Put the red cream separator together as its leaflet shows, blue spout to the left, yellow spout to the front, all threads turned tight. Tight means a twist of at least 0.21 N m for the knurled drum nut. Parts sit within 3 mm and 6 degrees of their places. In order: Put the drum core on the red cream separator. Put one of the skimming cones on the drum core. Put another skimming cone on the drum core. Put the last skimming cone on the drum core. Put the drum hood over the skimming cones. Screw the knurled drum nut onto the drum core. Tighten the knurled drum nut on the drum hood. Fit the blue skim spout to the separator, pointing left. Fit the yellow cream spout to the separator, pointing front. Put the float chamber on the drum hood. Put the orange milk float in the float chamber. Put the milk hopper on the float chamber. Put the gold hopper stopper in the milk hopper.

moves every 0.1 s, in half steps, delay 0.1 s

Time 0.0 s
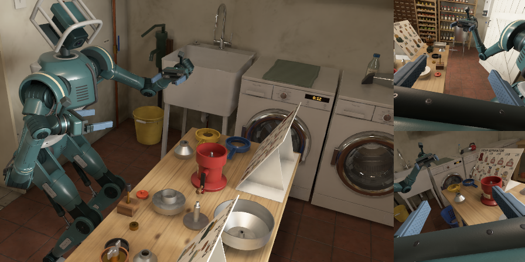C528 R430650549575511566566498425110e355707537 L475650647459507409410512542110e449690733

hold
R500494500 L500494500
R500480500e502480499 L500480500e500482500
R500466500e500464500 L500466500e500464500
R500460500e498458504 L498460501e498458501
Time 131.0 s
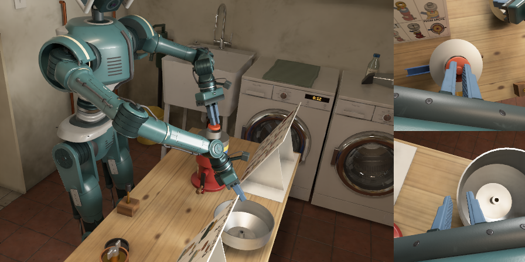C528 R554708518556583496511487401026e461627498 L529666580527593474431500428012e514628668

R500554500 L498532501
R500542500 L500528500
R500524500 L500518500
hold
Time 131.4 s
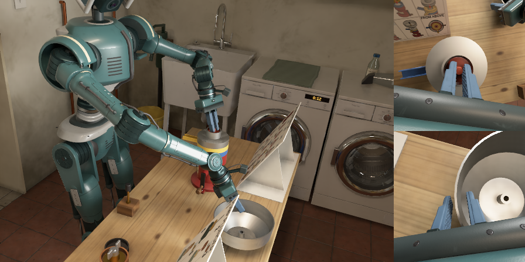C528 R554718518556583496511487401026e462633503 L530672580527593474431500427012e513631668

hold
hold
R500500500500502500474 L500500500500500500510
L500500500500500500506
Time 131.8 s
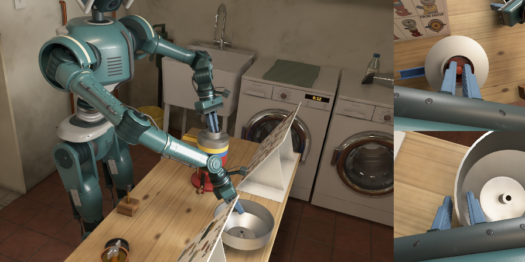C528 R554719518556582495510487401026e462633503 L529673580527593474431500428013e513631668

hold
hold
hold
hold
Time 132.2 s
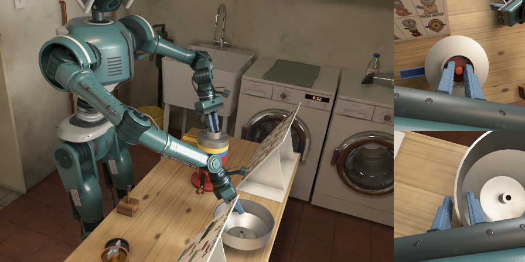C528 R554719518556582495510487401018e462633503 L529673580527593474431500428018e513631668

hold
hold
hold
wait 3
L501490502
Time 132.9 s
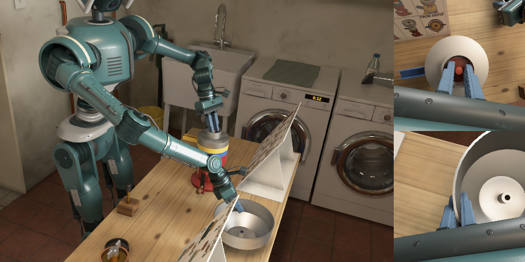C528 R554719518556582495510487401007e462633503 L529673580527593474431500428018e513631668

L501476502
L500466500
L500466500
L500474500
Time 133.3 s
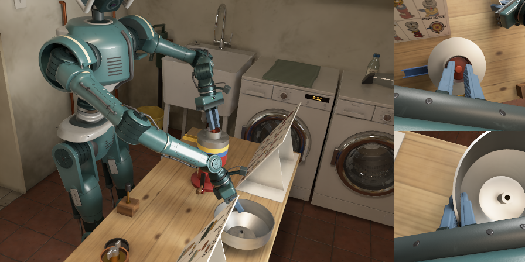C528 R554719518556582495510487401007e462633503 L529667580527593474431500428018e514628668

hold
hold
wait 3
L500502497
hold
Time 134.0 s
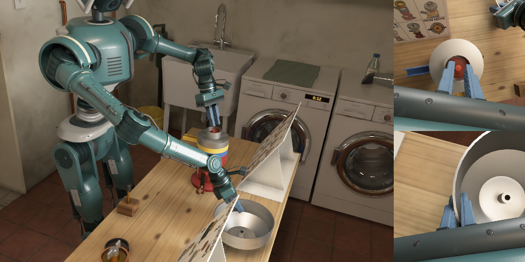C528 R554719518556582495510487401007e462633503 L529665580527593474431500427018e515628667

L500500500
hold
hold
R500478500e501480489
R500456500e501466479
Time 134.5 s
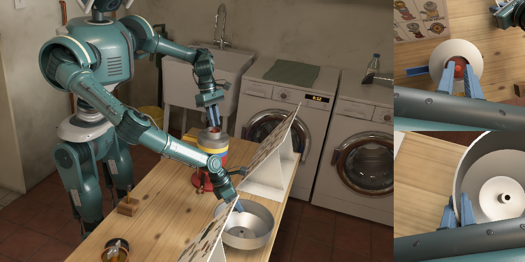C528 R553718518556583496510488401007e462632502 L530665580527593474431500428018e515628667

R505446496
R500454497
R502470499
hold
